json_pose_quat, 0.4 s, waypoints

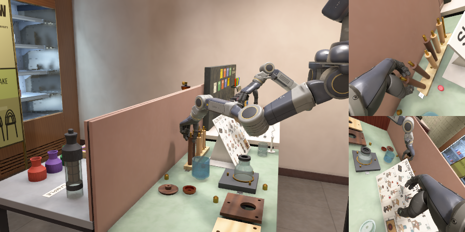R 419 -297 300, 0 0 -100, 76 65 0, 65, tips 15 7 124, 24 87 126, 6 87 125, -10 40 66, -21 39 60. L 665 -19 158, 0 0 -100, -83 56 0, 30, tips 15 -24 125, 23 -69 125, 7 -70 125, -10 -40 66, -22 -39 60. Base. Camera 263 1254 559, 35 -91 -21, -93 -36 1
{"right": {"position": [0.419, -0.297, 0.300], "rotation": [0.000, -0.417, -0.909, -0.002], "gripper": 0.065, "thumb": [0.015, 0.007, 0.124], "index": [0.024, 0.087, 0.126], "middle": [0.006, 0.087, 0.125], "ring": [-0.010, 0.040, 0.066], "little": [-0.021, 0.039, 0.060]}, "left": {"position": [0.665, -0.019, 0.158], "rotation": [0.001, 0.470, -0.883, 0.001], "gripper": 0.030, "thumb": [0.015, -0.024, 0.125], "index": [0.023, -0.069, 0.125], "middle": [0.007, -0.070, 0.125], "ring": [-0.010, -0.040, 0.066], "little": [-0.022, -0.039, 0.060]}, "base": [0.000, 0.000, 0.000]}

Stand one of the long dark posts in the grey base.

{"right": {"position": [0.419, -0.296, 0.301], "thumb": [0.015, 0.008, 0.124], "ring": [-0.010, 0.040, 0.065], "little": [-0.022, 0.039, 0.059]}, "left": {"position": [0.665, -0.019, 0.159], "rotation": [0.001, 0.471, -0.882, 0.002], "gripper": 0.020, "thumb": [0.015, -0.030, 0.125], "index": [0.023, -0.065, 0.125], "middle": [0.007, -0.065, 0.125], "little": [-0.021, -0.039, 0.059]}}
